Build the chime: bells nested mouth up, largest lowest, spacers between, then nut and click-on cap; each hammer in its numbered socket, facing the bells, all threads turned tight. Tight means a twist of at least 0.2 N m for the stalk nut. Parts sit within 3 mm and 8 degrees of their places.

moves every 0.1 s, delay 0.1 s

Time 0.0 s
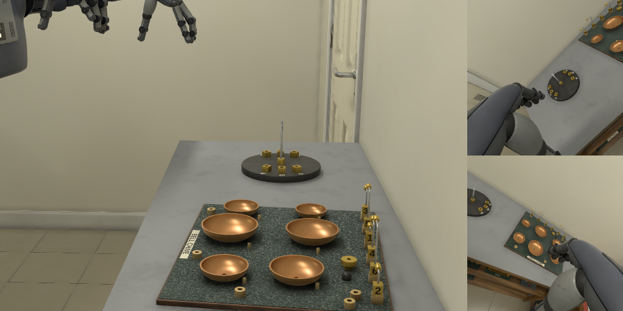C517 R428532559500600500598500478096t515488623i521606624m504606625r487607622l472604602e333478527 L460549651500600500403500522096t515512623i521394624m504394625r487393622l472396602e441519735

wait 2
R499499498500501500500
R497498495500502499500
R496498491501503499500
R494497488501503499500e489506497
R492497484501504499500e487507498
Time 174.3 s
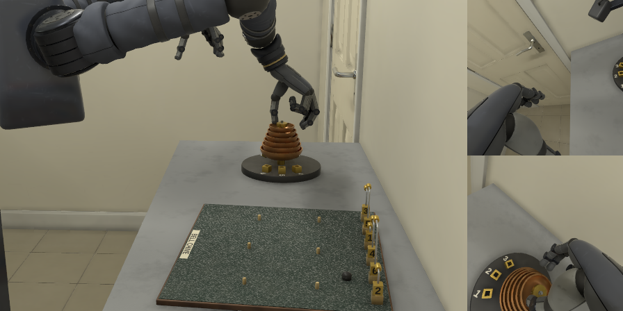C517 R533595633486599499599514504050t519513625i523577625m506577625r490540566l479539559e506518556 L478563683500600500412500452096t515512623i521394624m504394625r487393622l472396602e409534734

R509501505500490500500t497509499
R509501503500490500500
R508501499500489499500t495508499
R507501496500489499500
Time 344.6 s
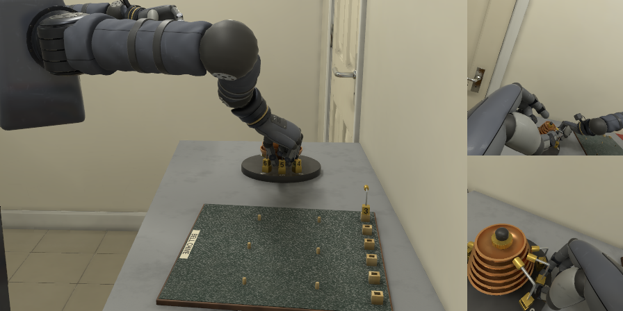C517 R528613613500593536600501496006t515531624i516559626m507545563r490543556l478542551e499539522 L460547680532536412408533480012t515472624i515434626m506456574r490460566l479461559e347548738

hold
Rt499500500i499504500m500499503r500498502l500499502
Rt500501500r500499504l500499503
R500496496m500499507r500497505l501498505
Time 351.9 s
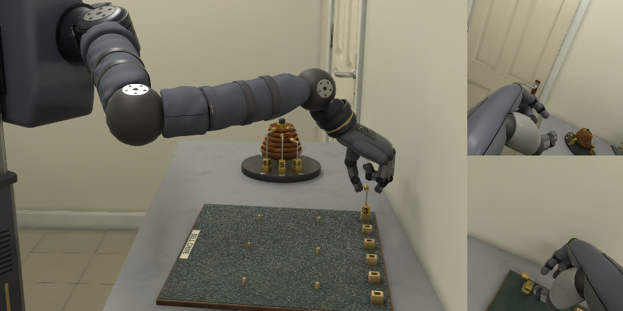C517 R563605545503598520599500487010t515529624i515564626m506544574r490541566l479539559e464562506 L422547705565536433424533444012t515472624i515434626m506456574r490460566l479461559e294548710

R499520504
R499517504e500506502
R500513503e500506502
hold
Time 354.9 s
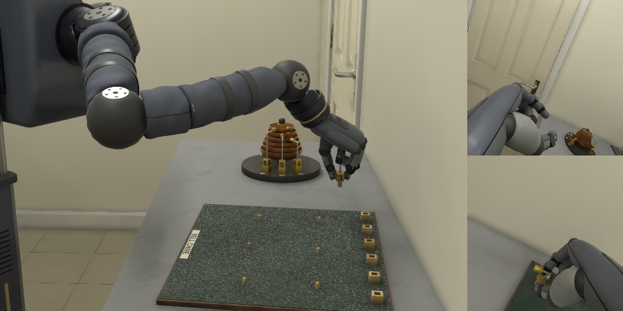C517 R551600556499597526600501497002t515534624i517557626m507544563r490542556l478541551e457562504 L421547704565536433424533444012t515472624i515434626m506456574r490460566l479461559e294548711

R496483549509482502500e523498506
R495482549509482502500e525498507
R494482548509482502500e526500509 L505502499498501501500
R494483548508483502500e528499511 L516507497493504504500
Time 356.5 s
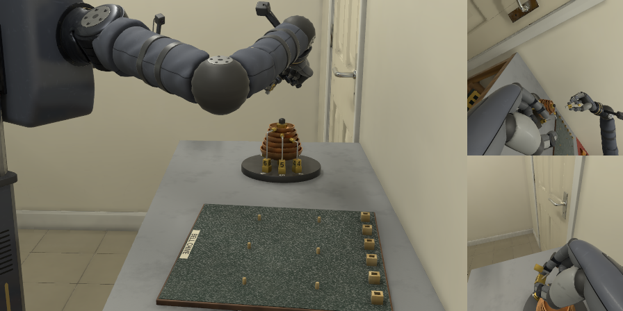C517 R521572635452577542558492581003t516534624i517557626m507545562r490543556l478542551e497552523 L473569693522486403408465484012t515472624i515434626m506456574r490460566l479461559e361575725

R472486541507486501500 L548522485481510511500
R473487539507486502500 L546517479482509510500
R476489534506488502500 L537505469485507508500
R482492526505491501500 L523491460492504505500e523506479
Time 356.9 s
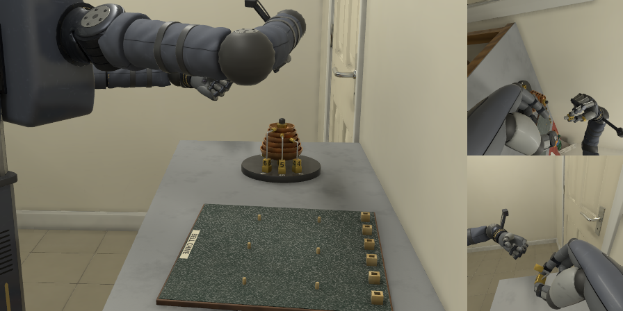C517 R508567652441572538540485590003t516534624i517557626m507545562r490543556l478542551e507542535 L493577687510461408413451511012t515472624i515434626m506456574r490460566l479461559e390581711

R488494516503495500500 L510484460497501502500e504508491
R493496506 L503484469
L500490481
R500500500501500501500 L500497492
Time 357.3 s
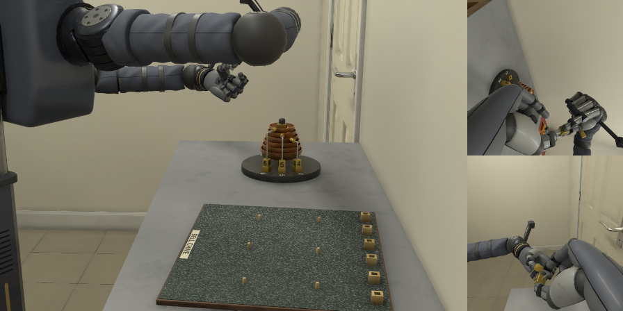C517 R502564660438570535532481593003t516534624i517557626m507545562r490543556l478542551e512536542 L500572672508454412416449518012t515472624i515434626m506456574r490460566l479461559e395583705

R501500500
R501500500500500500500
hold
L499499500
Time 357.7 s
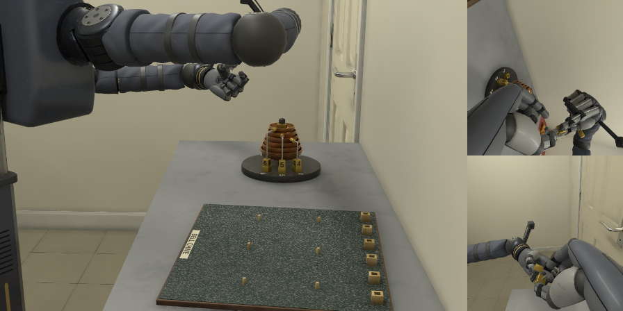C517 R502564660437569536532481593003t516534624i517557626m507545562r490543556l478542551e512536541 L500571670509454411416448518012t515472624i515434626m506456574r490460566l479461559e395583705

Rt503514496i501486495
L500499499
L500496494501500500500
L500493489502500500500
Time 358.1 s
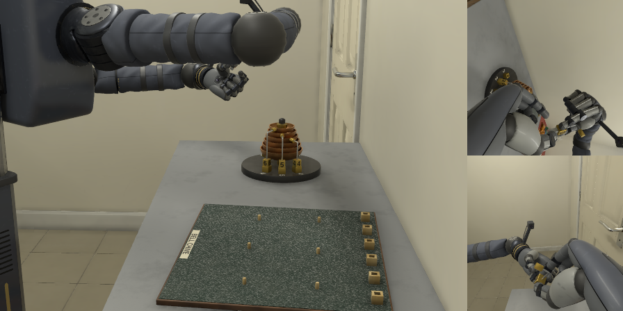C517 R502564660437569536532481593003t516534624i516558626m507545562r490543556l478542551e512536541 L500571670509454411416449518012t515472624i515434626m506456574r490460566l479461559e395583705

L500491486503499500500
L500491485503499500500
L500492486
L501495490
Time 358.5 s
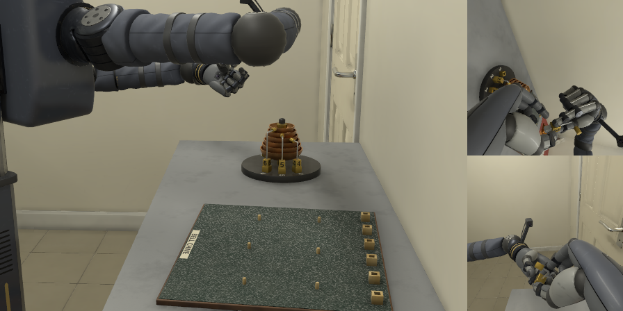C517 R502564660437569536532481593003t517534624i516558626m507545562r490543556l478542551e512536541 L500568664510458410416448515012t515472624i515434626m506456574r490460566l479461559e394582706

L501497494
L500499498
hold
hold
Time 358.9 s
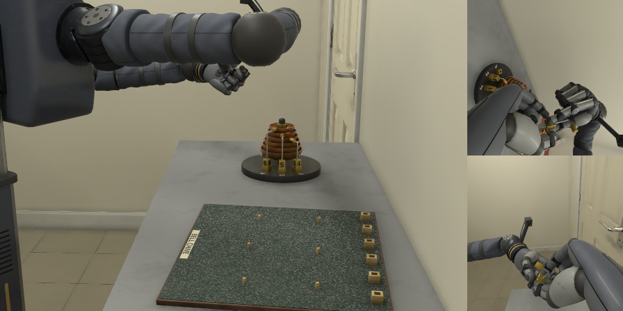C517 R502564660437569536532481593003t517534624i516558626m507545562r490543556l478542551e512536541 L501566661510458410416448515012t515472624i515434626m506456574r490460566l479461559e395582706

hold
Rt501514496i503485495 Lt500497501i500506500
Lt500496501
Lt500495500i501507500
Lt500494500i501507500
Lt500496500i501507500
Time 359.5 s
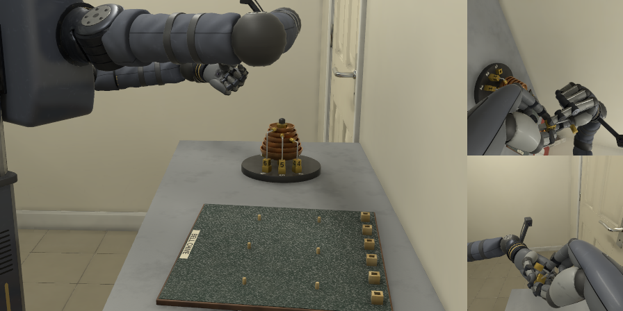C517 R502564660437569536532481593003t516534624i517558626m507545562r490543556l478542551e512536541 L501566661510458410416448515006t515469625i515440626m506456574r490460566l479461559e395582706

Lt500498499i500504499
Lt501492497i501508496m500500499l500500499
Lt501486495i502513494m500500497r500500497l500500497
Lt502484495i503515494l501500497
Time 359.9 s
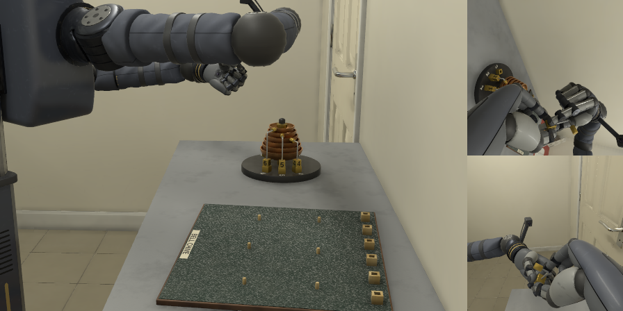C517 R502564660437569536532481593002t516534624i517558626m507545562r490543556l478542551e512536541 L501566661510458410416448515003t515468625i516443626m506456574r490460566l479461559e395582706

Lm500500497r500500497
Lm500500497r500500497l501499498
Lm500500497l501500498
Lm500500497r500500497l500500498
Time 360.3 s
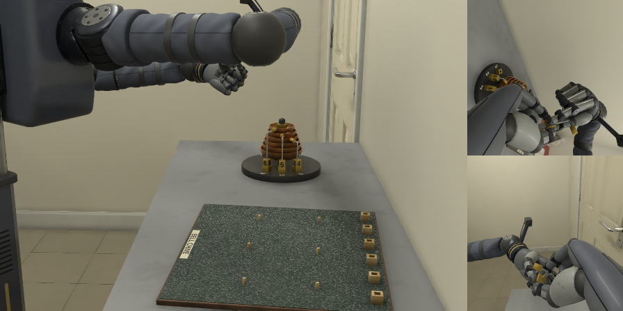C517 R502564660437569536532481593002t516534624i517558626m507545562r490543556l478542551e512536541 L501566661510458410416448515002t515467624i517443626m506456570r490460562l479460556e395582706

R499500500t501510497i501488496 Lm500500497l500500498
Rt500504499i500496499 Lm500500497r500499497l500500498
Rt500499500i500501500
Rt500498500i500502500 Lm500500497l500499498
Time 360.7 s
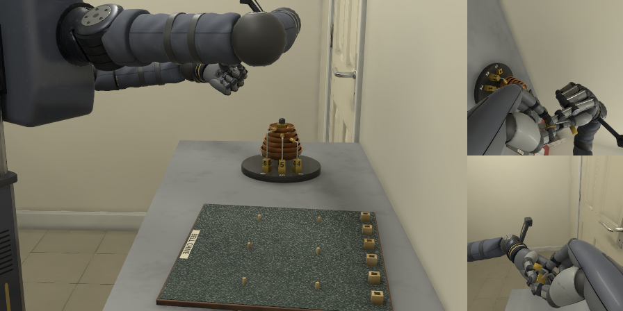C517 R502564660437569536532481593003t516534624i517559626m507545562r490543556l478542551e512536541 L501566661510458410416448515002t515467624i517443626m506456566r490460559l479460553e395582706

Rt500496500i500503500 Lr499499499
Rt501496500i500503500
Rt500496500i499505499m500499505r500499502l501498503
Rm500499506r500498506l500499503 Lt503485495m500499499r500499499l500499499
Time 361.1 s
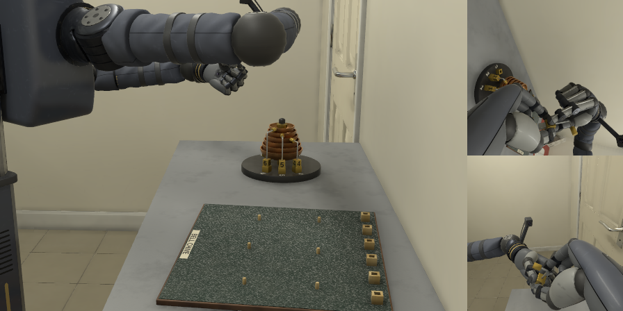C517 R502564660437569536532481593008t516530624i517562626m507545562r490543556l478542551e512536541 L501566661510458410416448515002t515467624i517443626m506456563r490458557l478459551e395582706

Rt499499500i499502499m500500506r500499504l500499504
Rm500498505l500499502
Rm500498504r500500502l500500502
Rm500499504l501498503
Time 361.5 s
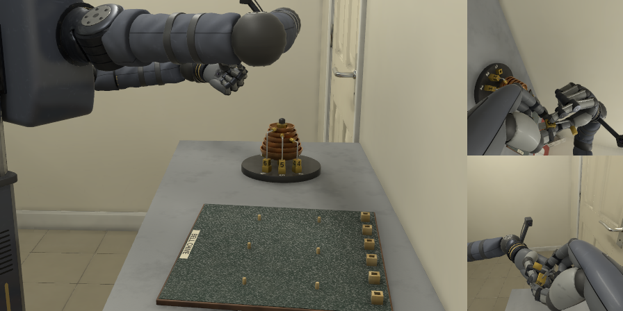C517 R502564660437569536532481593012t515528624i516566625m507544570r490541561l478540555e512536541 L501566661510458410416448515002t515466624i517443626m506455563r490458556l478458551e395582706

R501499499r500500502
R506493496r500500502l501499503
R512486493m499501501r500500502
R515482491497502501500r500500502
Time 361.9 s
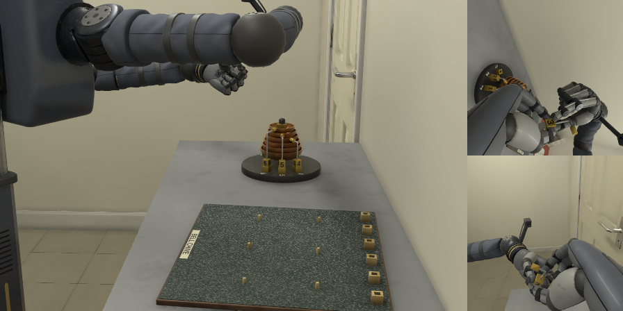C517 R504562659437569536532481593011t515528624i516566625m507543573r490541564l479539559e511537541 L501566661510458410416448515002t515466624i517443626m506455563r490458556l478458551e395582706

R515482491494504504500
R512486495489509507500r500499501
R507491499484512510500 L500499500501500499500
R505494501482514512500 L499497501505498497500
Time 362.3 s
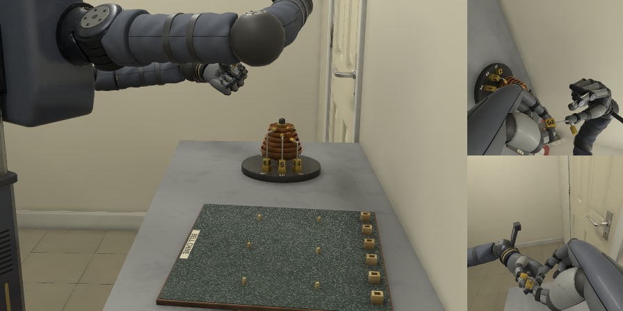C517 R510556656435568534542495591012t515528624i516566625m506543574r490540566l479539560e511536540 L501566661510458410416448515002t515466624i517443626m506455563r490458556l478458551e395582706

R504495501481515512500 L499495502509495494500
R504494500481515512500 L498493502515491491500
R504494500481514512500 L497492502519489490500
R504495500481514512500 L497491502521488489500e486483520
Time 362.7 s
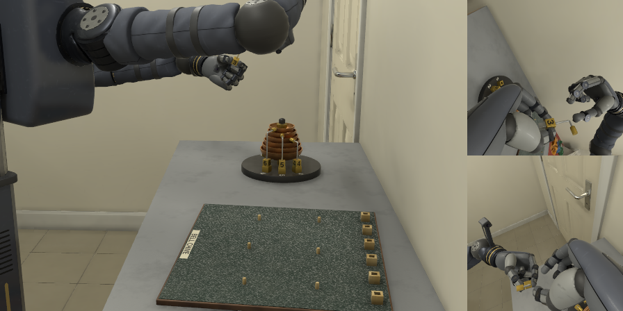C517 R512553656430565529558527577012t515528624i516566625m506543574r490540566l479539560e513531544 L501565662515473405411455499002t515466624i517443626m506455563r490458556l478458551e392580709

R503496501481515512500 L497491502521488488500e487479521
R501498502481515512500 L497491501521488488500
R499499502481514511500e503480518 L497491501521488488500
R498499502484512510500 L498492500518490490500
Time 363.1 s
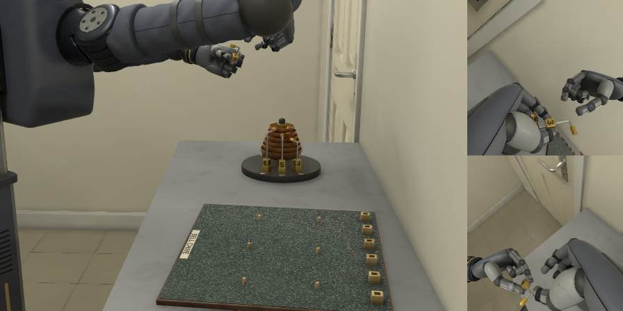C517 R512552656425561527564556552012t515528624i516566625m506543574r490540566l479539560e515525551 L500562662530499405407475471002t515466624i517443626m506455563r490458556l478458551e386572718

R498499502488510508500 L498494500514492492500
R498501501489508507500 L499495500513493493500t504486496r500499500e498449513
R499501501490507506500 L498496497511495494500e500462508
R499501501491506505500 L497496497509496495500
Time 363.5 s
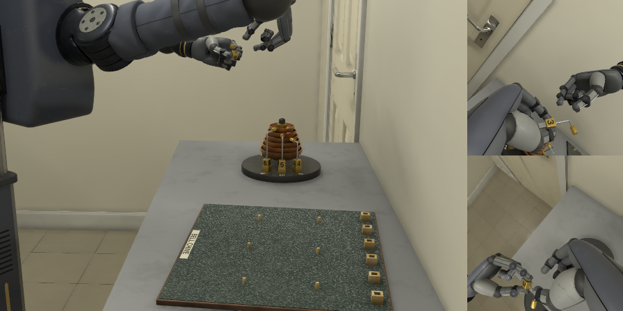C517 R512552657422557527563572530012t515528624i516566625m506543574r490540566l479539560e515519557 L500560663542516411410495457003t516467624i517443626m506455563r490457556l478458551e384554724

R498500501492506505500 L498497500508495495500
R498500502493506505500 L499496504509494495500
R498500502493506505500e502499509 L499496502509495495500
R499501501491507506500 L499496500511494494500
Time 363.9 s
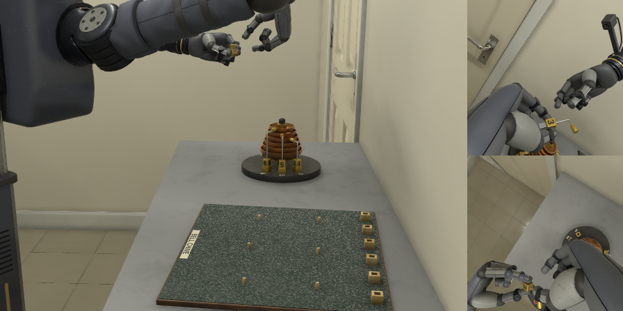C517 R511552657421554527559579516012t515528624i516566625m506543574r490540566l479539560e515516561 L499559663549524416413507451003t516467624i517443626m506455563r490457556l478458550e382562723

R498501501487510508500 L499495499515492491500
R497500502486511509500 L498494500516491490500
R497500503488509508500 L498495500513492492500
R498500502492506505500 L498496500509494495500
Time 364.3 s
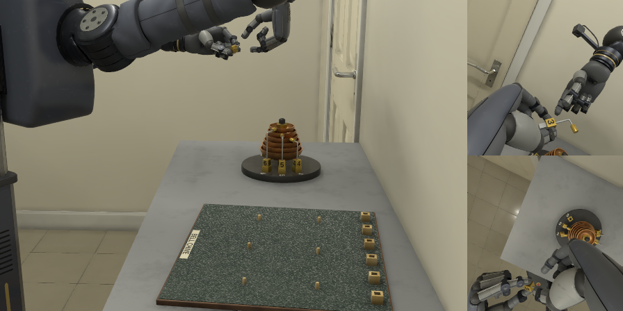C517 R510552658419550529551586493012t515528624i516566625m506543574r490540566l479539560e516514566 L499558663561534428421527445003t517467624i517443626m506455563r490457556l478458550e382573719

hold
L500500500501499499500
hold
R500500500 L500500500
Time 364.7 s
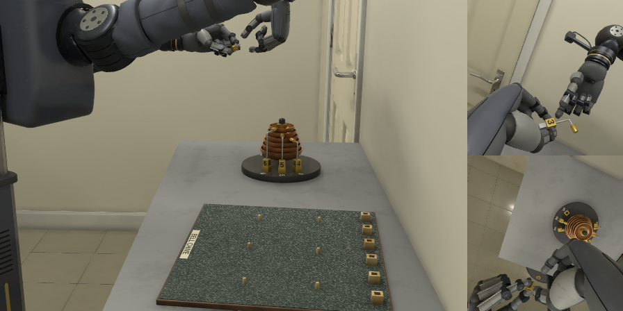C517 R510552658418549530548587487012t515528624i516566625m506543574r490540566l479539560e516513569 L499557663565536433424533444003t517467624i517443626m506455563r490457556l478458550e383576717

R497501501499500500500
R492505503498502500500
R488508504497503500500
R486508505497504500500e502504502
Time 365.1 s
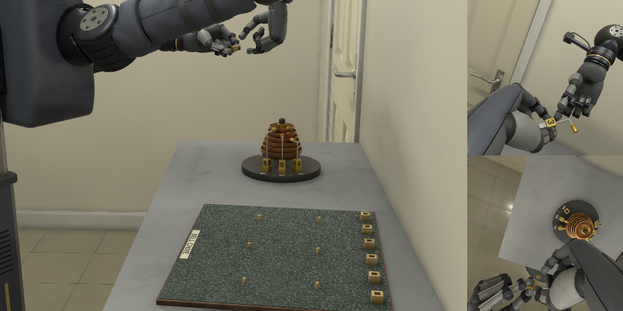C517 R508553659419550530547587484012t515528624i516566625m506543574r490540566l479539560e516512569 L499557663565535433424533444003t517467624i517443626m506455563r490457556l478458550e383577717

R486508505e503506502 Lt501485495
R489507505
R493504503
R496502501
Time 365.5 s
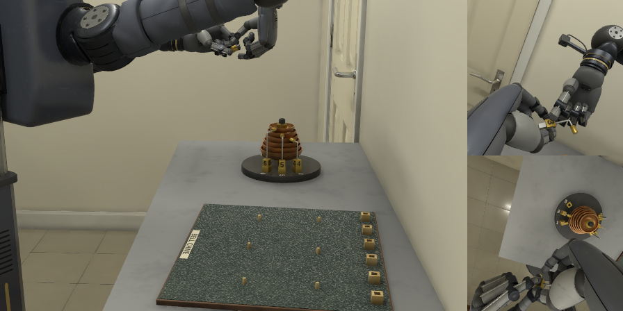C517 R503557661420551531547586481012t515528624i516566625m506543574r490540566l479539560e517514571 L499557663565535433424533444003t516466624i517443626m506455563r490457556l478458550e383576717

hold
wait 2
Rt500505500i500496500
hold
Rt500503500i500496500
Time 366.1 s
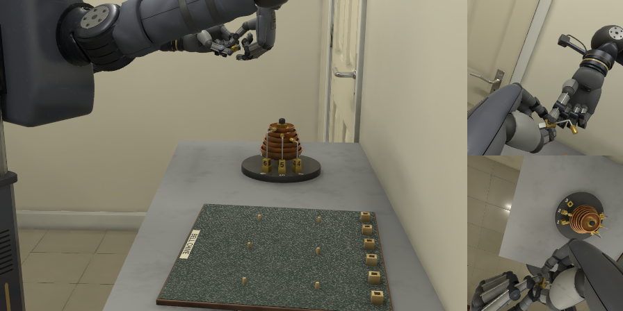C517 R502557661419550531547586481010t515529625i516565625m506543574r490540566l479539560e517514571 L499557663565535433424533444003t515466624i517443626m506455563r490457556l478458550e383577717

Rt500499499i500496500
Ri500496500
Ri500495500
Ri500495500
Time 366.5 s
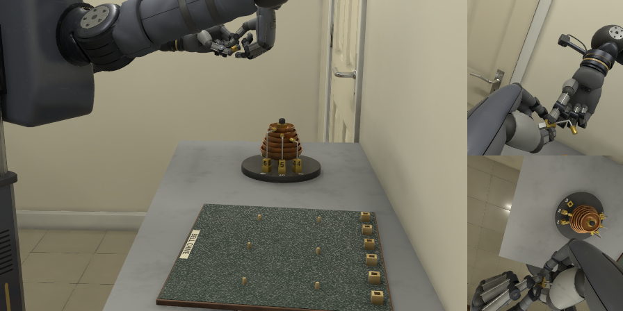C517 R502557661419550531547586481007t515529624i516560625m506543574r490540566l479539560e517514571 L499557663565535433424533444003t515466624i517443626m506455563r490457556l478458550e383577717

Ri501495500
Ri501495500
Rt501505499i501495498
Rt501510498i501491496m500500497r500500497l500500498 Lt503486495
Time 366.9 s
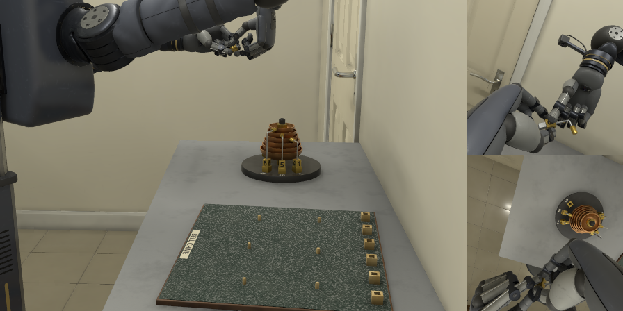C517 R502557661420551531547586481006t515528624i516555626m506543574r490540566l479539560e517514571 L499557663565535433424533444003t515466624i517443626m506455563r490457556l478458550e383576717

Rt501515496i502487494l501500497
Rm501500497r500500497
Rt501514496i502487495m501500497r500500497l501501497
Rm500500497r500500497
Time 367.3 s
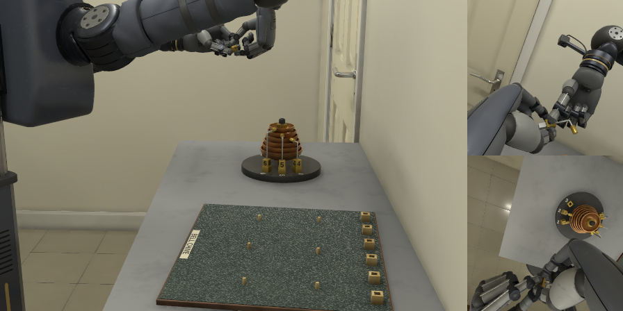C517 R502557661419550531547586481004t515530624i516554625m506544571r490540563l479539557e517514571 L499557663565535433424533444003t516466624i517443626m506455563r490457556l478458550e383576717

Rm500500497r500500497l500500498
Rm500500497r500501497l500500498
Lt502492498i501508497
Rm500500497r500501498l500501498 Lt500499500i500501500
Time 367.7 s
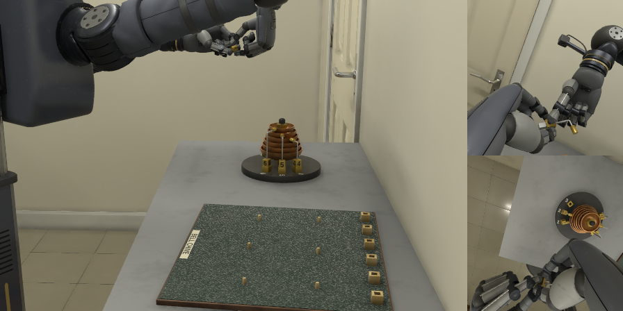C517 R502557661419550531547586481004t515531624i516554625m507544567r490540559l479539554e517514571 L499557663565535433424533444003t516466624i517443626m506455563r490457556l478458550e383577717

Lt500501500i500499500
Lt500502500i500498500
Rm500501498r500501499l500501499 Lt500503500i500497500
Lt500505500i499493500m500500502r500501502l500501501
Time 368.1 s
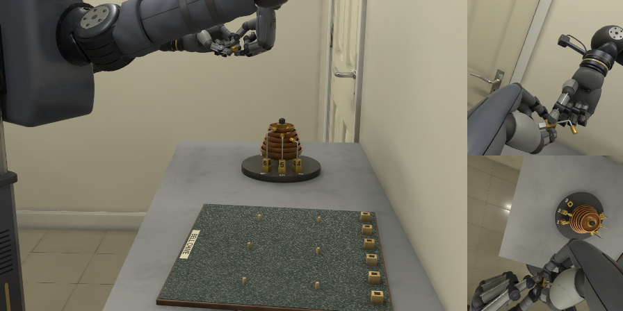C517 R502557661419551531547586481004t515531624i516555625m507544565r490541557l478540552e517514571 L499557663565535433424533444006t516469624i517441626m506455563r490457556l478458550e383577717

Lt500503500m500501505r500502503l500501503
Rr499501499l500501499 Lm500503506r500503504l501502506
Li499499500m500500505r500501506
Lm500499504r500500504l500500502
